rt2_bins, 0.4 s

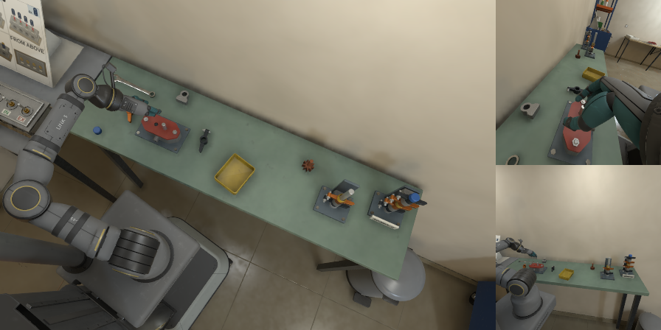R 412 267 127, 53 1 -85, 3 -100 1, 24, tips 12 14 104, 13 65 106, 5 37 62. Base. Camera 138 -218 1084, 29 13 -95, 58 -81 6

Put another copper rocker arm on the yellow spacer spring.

0 98 185 94 127 137 119 180 128 128 128 128 128 128 128 128 128 128 128 128
